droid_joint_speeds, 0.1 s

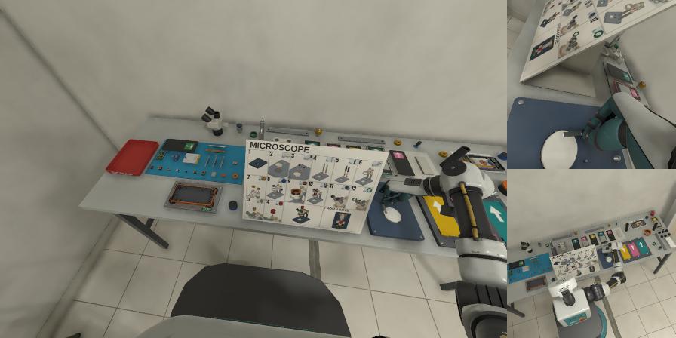R joints 22 45 77 77 -84 -66, 466 -443 47, 1 0 -100, 54 84 1, 0, tips 15 40 125, 17 51 125, 6 43 70, -10 41 62, -22 39 57. Torso joints 325. Base. Camera 89 6 659, 61 7 -79, 10 -99 -1

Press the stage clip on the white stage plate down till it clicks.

[-0.02, 0.06, 0.10, 0.05, -0.02, 0.08, 1.00, 0.000, 0.000, 0.000, 0.000, 0.000, 0.000, 0.000, 0.000, 0.000, 0.000, 0.000, 0.000, 0.000, 0.000, 0.000, 0.000, 0.000, 0.000, 0.00]
